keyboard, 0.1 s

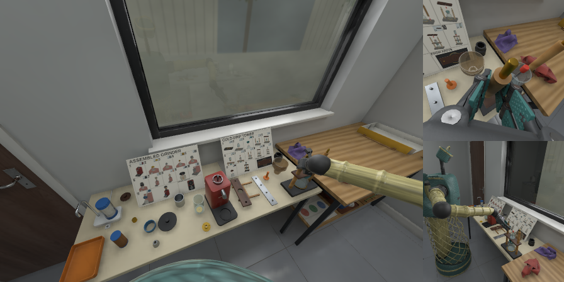R 526 604 567, 29 71 65, 91 0 -41, 21. Base. Camera 837, 0 60 80, 100 0 0

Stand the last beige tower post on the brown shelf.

> a1 z21
